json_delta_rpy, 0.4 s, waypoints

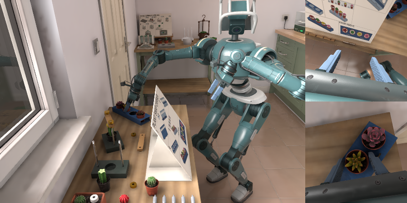R 647 -298 810, 42 -27 -87, -53 -85 1, 62. L 421 215 1005, 41 -29 -86, -57 -82 0, 75. Base. Camera 1224 983 1475, -47 -78 -41, -84 54 -6

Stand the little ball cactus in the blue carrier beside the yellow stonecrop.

{"right": {"position": {"x": -12.5, "y": 8.4, "z": 37.4}, "rotation": {"roll": 0.0, "pitch": -0.1, "yaw": 1.6}}, "left": {"position": {"x": -0.2, "y": -0.1, "z": 0.0}}}
